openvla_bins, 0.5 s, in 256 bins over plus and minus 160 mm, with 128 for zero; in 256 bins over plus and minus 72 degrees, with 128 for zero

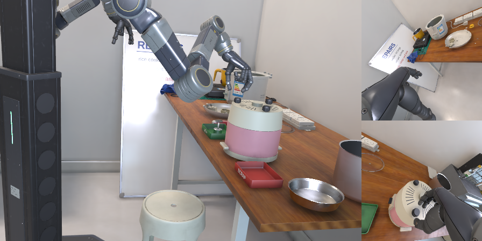R 208 -122 1258, -9 96 28, 97 15 -19, 34, tips 15 22 125, 24 72 125, 6 71 125, -10 40 66, -21 39 60. L -274 -371 1593, -9 96 28, -55 18 -81, 96, tips 15 12 123, 23 -106 124, 6 -106 125, -10 -40 66, -21 -39 60. Base. Camera 460, 9 -96 -28

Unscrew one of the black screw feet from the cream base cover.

133 133 124 127 134 130 91 128 128 128 128 128 128 128 128 128 128 128 128 128 128 128 128 128 128 128 128 128 255 128 128 128 128 128 128 128 128 128 128 128 128 128 128 128 128 128 128
